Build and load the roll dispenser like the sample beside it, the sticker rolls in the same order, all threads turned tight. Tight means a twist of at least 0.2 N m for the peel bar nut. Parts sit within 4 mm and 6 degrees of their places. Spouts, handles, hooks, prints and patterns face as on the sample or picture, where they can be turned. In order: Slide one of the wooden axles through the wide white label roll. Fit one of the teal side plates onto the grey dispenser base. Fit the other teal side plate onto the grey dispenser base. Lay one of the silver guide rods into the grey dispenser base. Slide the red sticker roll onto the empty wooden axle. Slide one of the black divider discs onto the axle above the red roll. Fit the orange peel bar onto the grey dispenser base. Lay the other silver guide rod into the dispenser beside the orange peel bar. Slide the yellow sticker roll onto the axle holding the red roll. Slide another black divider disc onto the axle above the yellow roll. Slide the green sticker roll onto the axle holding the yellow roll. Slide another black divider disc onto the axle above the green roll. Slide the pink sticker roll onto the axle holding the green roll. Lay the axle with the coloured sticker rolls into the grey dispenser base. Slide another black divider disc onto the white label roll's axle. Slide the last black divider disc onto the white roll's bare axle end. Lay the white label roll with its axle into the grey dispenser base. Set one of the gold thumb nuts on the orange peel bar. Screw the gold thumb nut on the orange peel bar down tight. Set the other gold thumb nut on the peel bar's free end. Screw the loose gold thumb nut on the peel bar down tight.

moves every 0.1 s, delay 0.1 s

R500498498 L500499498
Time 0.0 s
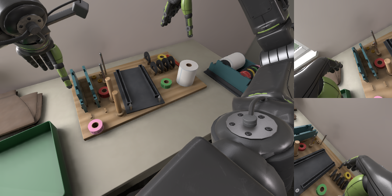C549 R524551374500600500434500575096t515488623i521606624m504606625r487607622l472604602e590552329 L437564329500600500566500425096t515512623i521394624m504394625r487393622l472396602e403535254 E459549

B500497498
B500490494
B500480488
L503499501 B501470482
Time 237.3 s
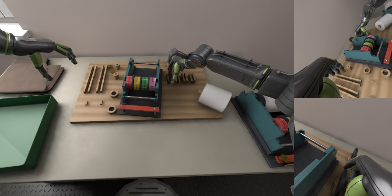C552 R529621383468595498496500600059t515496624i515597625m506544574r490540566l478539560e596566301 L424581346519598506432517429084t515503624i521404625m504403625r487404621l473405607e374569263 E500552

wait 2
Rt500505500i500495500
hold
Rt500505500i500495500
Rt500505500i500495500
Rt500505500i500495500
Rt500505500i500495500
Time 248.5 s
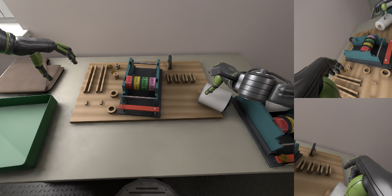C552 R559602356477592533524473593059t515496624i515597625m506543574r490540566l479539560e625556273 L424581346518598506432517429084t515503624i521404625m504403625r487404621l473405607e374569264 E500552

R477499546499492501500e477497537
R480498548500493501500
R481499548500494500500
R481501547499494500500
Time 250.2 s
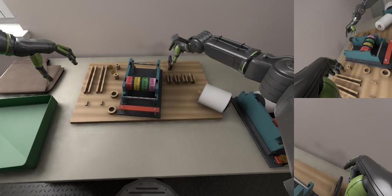C552 R531610407468593518496479598059t515496624i515597625m506543574r490540566l479539560e585560308 L424582346519598506432517429084t515503624i521404625m504403625r487404621l473405607e374569263 E500552

R502516502499500500500
R501521503
R501519504
R501516502
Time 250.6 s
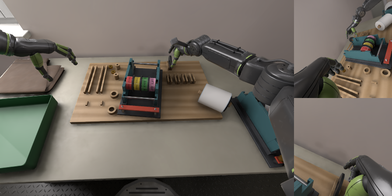C552 R531616409468593517496480598059t515496624i515597625m506543574r490540566l479539560e582563309 L424582346519598506432517429084t515503624i521404625m504403625r487404621l473405607e374569263 E500552

R501511501
R501506500
hold
hold
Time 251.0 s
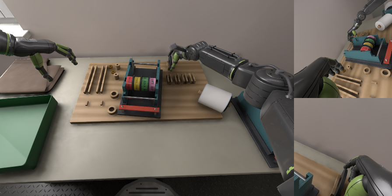C552 R531622410468593517496480598059t515496624i515597625m506543574r490540566l479539560e578567309 L424582346519598506432518429084t515503624i521404625m504403625r487404621l473405607e374569263 E500552

hold
hold
hold
R501498499
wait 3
Rt500505500i500495500
hold
Rt500505500i500495500
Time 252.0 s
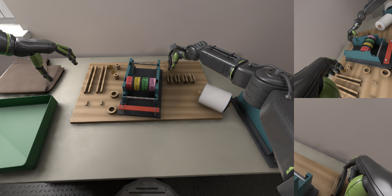C552 R531622410468593517496480598053t515500624i515593625m506543574r490540566l479539560e578567309 L424582346519598506432517429084t515503624i521404625m504403625r487404621l473405607e374569263 E500552

Rt500505500i500495500
Rt500505500i500495500
Rt500505500i500495500
Rt500501500i500498500
R501498498t500506500i500494500m500500499r500500499l500500499
Rt500511500i500489500m500500497r500500497l501500497
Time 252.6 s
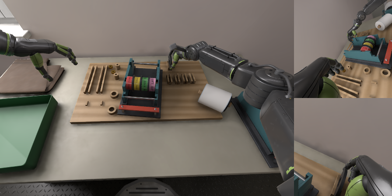C552 R531622410468593517496480598047t515504624i515589625m506543574r490540566l479539560e578567309 L424582346519598506432517429084t515503624i521404625m504403625r487404621l473405607e374569263 E500552

Rt500514500i500487500
Rt501515500i501485500m500500497r500500497l501501497
Rm500500497r500500497l501500497
Rm500500497l500500498
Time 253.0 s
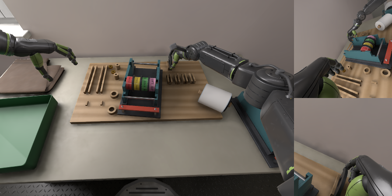C552 R531622410468593517496480598045t515506624i515588625m506543571r490540563l479539557e579567309 L424582346519598506432517429084t515503624i521404625m504403625r487404621l473405607e374569263 E500552

Rt500514500m500500497r500500497l500500498
hold
Rm500500497r500501497l500501498
R501494499
R501486499m500500497r500501498l500501498
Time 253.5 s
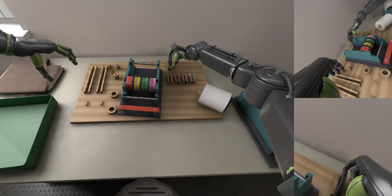C552 R531622410468593517496480598045t515506624i515588625m506543567r490540559l479540553e579567309 L424582346519598506432517429084t515503624i521404625m504403625r487404621l473405607e374569263 E500552

R501478497500499499500e506487501
R502475494500496499500m500501498r499501498l500501499e509484501
R503480488499492498500e512490498
R505488483499487496500e515497494
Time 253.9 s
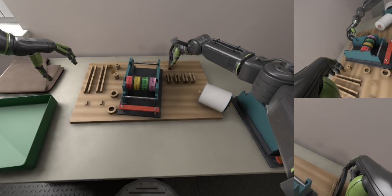C552 R532613408468594516491481598045t515506624i515588625m506544564r490542557l478541551e583560308 L424581346519598506432518429084t515503624i521404625m504403625r487404621l473405607e374569263 E500552

R506496479499483495500e516502492
R507499477499482495500
R507499477499482496500
R506498477499482496500
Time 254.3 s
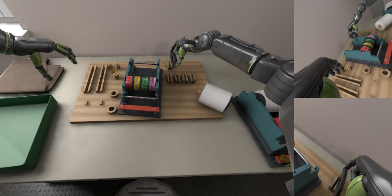C552 R534611401472596508470483594045t515506624i515588625m506544563r490542556l478541551e589561306 L424581346519598506432517429084t515503624i521404625m504403625r487404621l473405607e374569263 E500552

R506498477499482495500
R506498478498482495500
R506499478498482495500
R506499478499482495500
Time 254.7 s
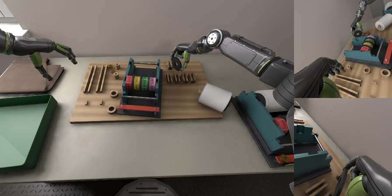C552 R537611390479598499442488581045t515506624i515588625m506544563r490542556l478541551e594562303 L424581346519598506432518429084t515503624i521404625m504403625r487404621l473405607e374569263 E500552

R506499477499482495500
R506499477498482495500
R506499478498483495500e502496500
R506499480499483495500e501496501
